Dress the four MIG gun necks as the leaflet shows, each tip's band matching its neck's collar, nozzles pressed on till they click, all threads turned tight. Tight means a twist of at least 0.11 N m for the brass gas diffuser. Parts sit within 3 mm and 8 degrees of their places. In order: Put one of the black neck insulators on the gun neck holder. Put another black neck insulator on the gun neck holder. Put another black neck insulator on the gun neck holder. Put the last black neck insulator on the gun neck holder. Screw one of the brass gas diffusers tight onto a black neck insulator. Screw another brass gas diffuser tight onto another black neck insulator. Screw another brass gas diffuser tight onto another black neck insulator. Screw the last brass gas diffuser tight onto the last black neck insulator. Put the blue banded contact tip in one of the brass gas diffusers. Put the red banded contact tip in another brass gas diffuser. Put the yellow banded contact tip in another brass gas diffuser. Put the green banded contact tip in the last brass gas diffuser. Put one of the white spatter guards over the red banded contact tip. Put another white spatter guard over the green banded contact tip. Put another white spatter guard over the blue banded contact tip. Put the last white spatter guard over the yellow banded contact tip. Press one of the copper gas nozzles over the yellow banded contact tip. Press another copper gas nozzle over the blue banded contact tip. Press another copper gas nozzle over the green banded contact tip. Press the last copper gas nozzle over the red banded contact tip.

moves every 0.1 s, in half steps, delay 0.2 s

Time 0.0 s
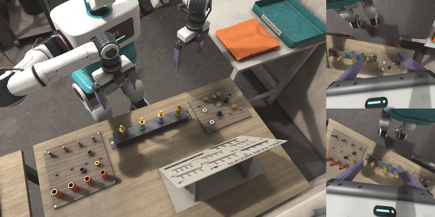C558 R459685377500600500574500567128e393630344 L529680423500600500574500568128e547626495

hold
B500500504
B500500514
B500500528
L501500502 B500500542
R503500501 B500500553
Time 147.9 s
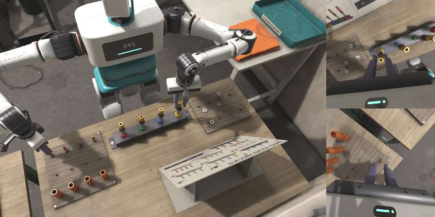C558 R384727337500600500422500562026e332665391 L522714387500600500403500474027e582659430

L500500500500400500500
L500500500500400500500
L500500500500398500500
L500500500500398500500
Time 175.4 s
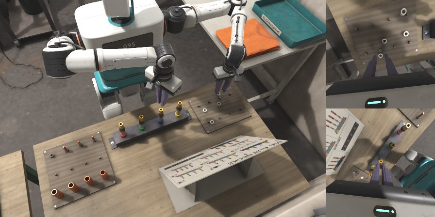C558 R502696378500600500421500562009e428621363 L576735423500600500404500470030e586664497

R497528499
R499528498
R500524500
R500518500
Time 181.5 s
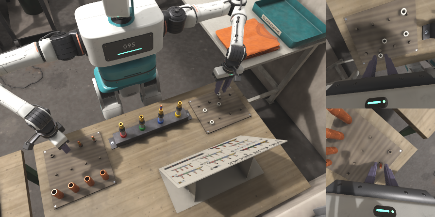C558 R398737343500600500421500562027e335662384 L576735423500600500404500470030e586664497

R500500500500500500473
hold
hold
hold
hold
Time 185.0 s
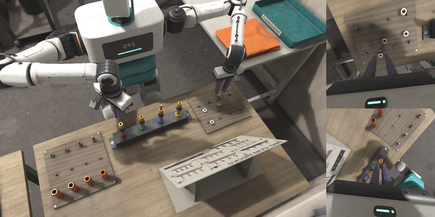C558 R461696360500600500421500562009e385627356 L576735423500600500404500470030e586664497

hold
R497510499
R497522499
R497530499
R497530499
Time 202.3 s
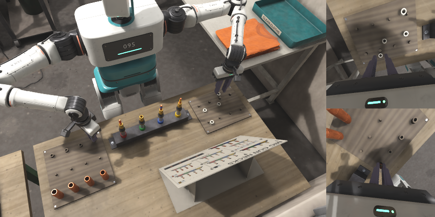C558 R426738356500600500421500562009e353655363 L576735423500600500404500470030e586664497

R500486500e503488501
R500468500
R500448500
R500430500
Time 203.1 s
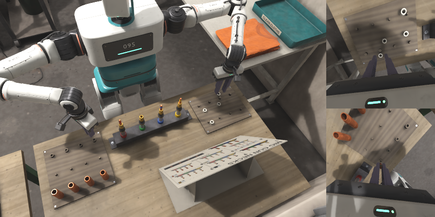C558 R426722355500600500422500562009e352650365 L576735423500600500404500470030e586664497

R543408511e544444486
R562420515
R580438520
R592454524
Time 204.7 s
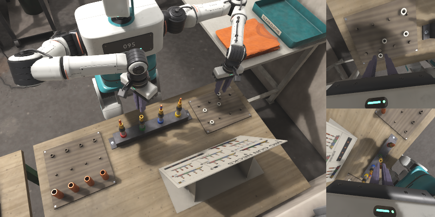C558 R481694369500600500421500562009e407623357 L576735423500600500404500470030e586664497

hold
hold
hold
hold
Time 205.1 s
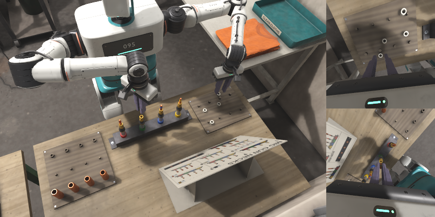C558 R481696369500600500421500562009e407624356 L576735423500600500404500470030e586664497

hold
R499512498
R497524499
R497528499
R499526498
R500522500
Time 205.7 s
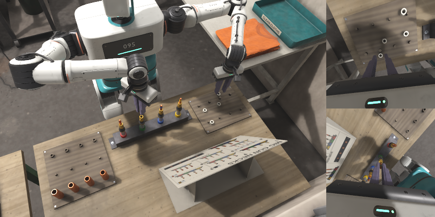C558 R481699369500600500421500562009e407625356 L576735423500600500404500470030e586664497

R500518500
R500516500
R500516500
R500514500
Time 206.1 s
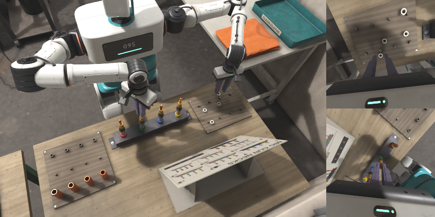C558 R481704369500600500421500562009e407627354 L576735423500600500404500470030e586664497

R500510500
hold
hold
L500512500
L499524503
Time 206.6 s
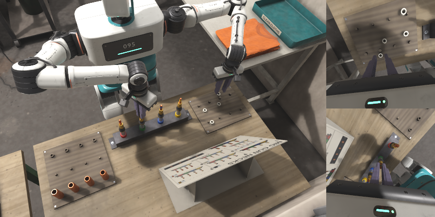C558 R481706369500600500421500562009e408628354 L576735423500600500404500470030e586663497

L499530503
L501532502
L502524499
L500514500
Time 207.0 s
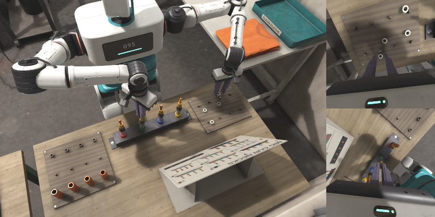C558 R481706369500600500421500562009e408628354 L576739423500600500404500470030e586664497

L500506500
L499502498
hold
R500504500500500500515 L500500500500500500470
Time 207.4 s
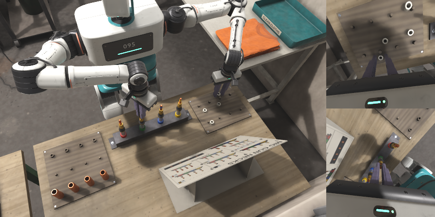C558 R481706369500600500421500562009e408628354 L576743423500600500404500470030e587664497

hold
hold
hold
hold
hold
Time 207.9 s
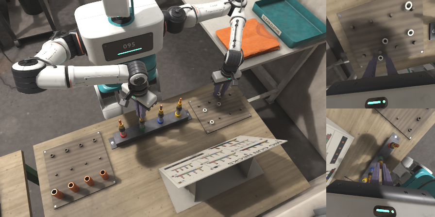C558 R481706369500600500421500562009e408628354 L576743423500600500404500470026e587664497

hold
hold
R500482500 L500486500
R499464498 L500470500
R496442495 L500450500
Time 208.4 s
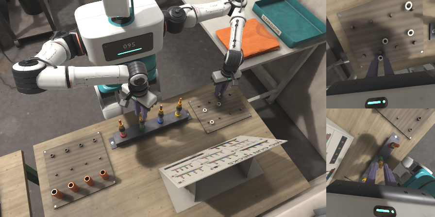C558 R481706369500600500421500562024e408628354 L576743423500600500404500470017e587664497

R488432488500496500518 L500432500
R462446465500472500500 L500412500
R438472443500444500500 L497400499
R426500431500432500500 L488396492
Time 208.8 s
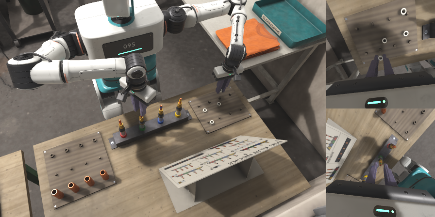C558 R479695367500600500421500561024e405624356 L576733423500600499404500470017e586663498

R424520427501430502500 L476400487
R425528429501430502500 L459412477
R425530429498430501500e432538500 L440426466
R425530429498428501500 L423448456e519482408
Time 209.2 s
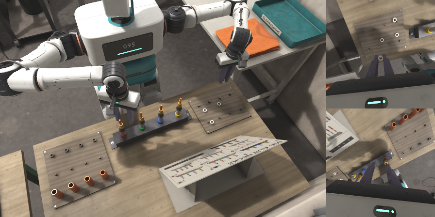C558 R464693354500600500402500519042e389632353 L573710422500600499404500470017e588663493

R425528429498428501500 L414468452
R425528429500430500500 L409482450
R425528429500430500500 L406492449
R427528428498430501500 L405494447e489472395
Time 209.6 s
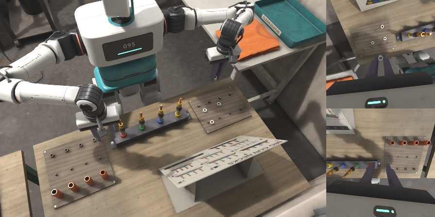C558 R448700338500600500406500467042e375641354 L558698413501600500405501470017e592659474

R427528428498430501500 L407494446e480462399
R425528429498430501500 L408492448e468462398
R424528430498428501500 L406494449e461466401
R425528429498428501500 L406494449e455458411
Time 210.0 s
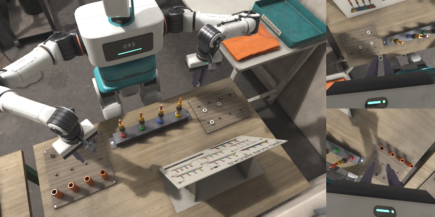C558 R432706322500600500435501424042e365648356 L537696402501600500405501470017e589653450

R427528428500430500500 L408492448e446454417
R431528432500430500500 L408492448e440466418
R437526441498428501500 L408494448e435476420
R450524453498428501500 L408494448e428480425
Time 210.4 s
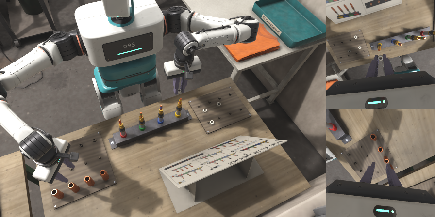C558 R415712307500600501482501402042e361653358 L517695391501600500405501470017e579644429

R464520466498432501500 L408492448e424482431
R479516479498448501500 L408492448e418484437
R491514489498466501500 L408492448e415486444
R498510496500482500500 L409494450e411490451
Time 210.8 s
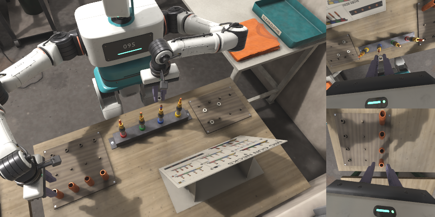C558 R403718297500600501534501406042e361655358 L496693380500600501405501470017e562639412

R500504500500492500500 L409494450e410492458
L414496452e411494464
L423498456e417498472
R501502502 L439502464e434500482
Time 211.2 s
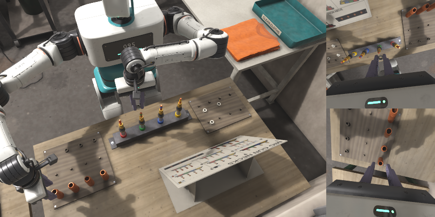C558 R402720295500600500550500413042e361656357 L476692369500600501405501470017e542636401

L456508472
L475510483
L490512493
L499510498
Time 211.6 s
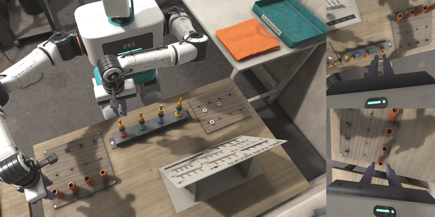C558 R402720295500600500550500413042e361656358 L462692361500600500405500470017e527636396

L500506500
hold
hold
hold
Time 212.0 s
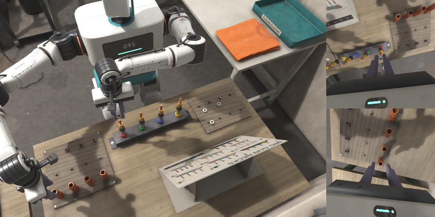C558 R402720295500600500550500413042e361656358 L460694360500600500405500470017e526638395

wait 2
L500508500
L499518498
L499522498
L500520500
L500520500
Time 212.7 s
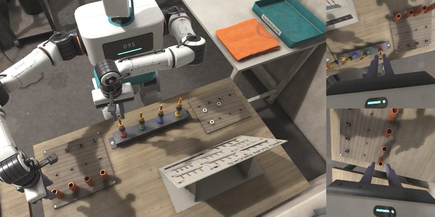C558 R402720295500600500550500413042e361656358 L460696360500600500405500470017e526639395

L500520500
L500524500
L500528500
L500528500
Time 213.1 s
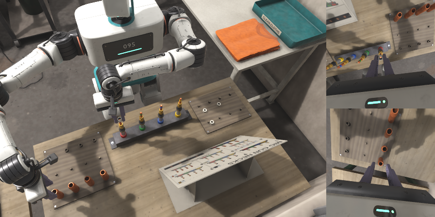C558 R402720295500600500550500413042e361656358 L460701360500600500405500470017e527641394

L500526500
L500520500
L500512500e500500500
L500506500e498494501
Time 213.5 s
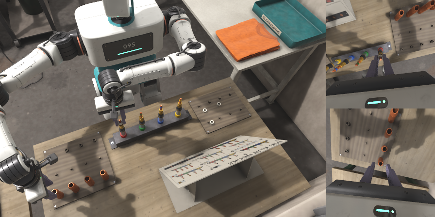C558 R402720295500600500550500413042e361656358 L460707360500600500404500470017e527644393

hold
hold
L500504500500500500512
hold
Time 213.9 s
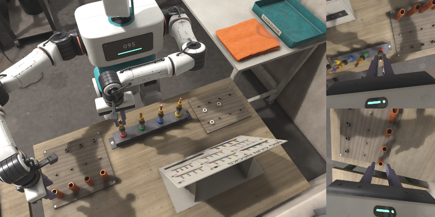C558 R402720295500600500550500413042e361656358 L460708360500600500404500470017e527644394

hold
hold
hold
hold
L500496500
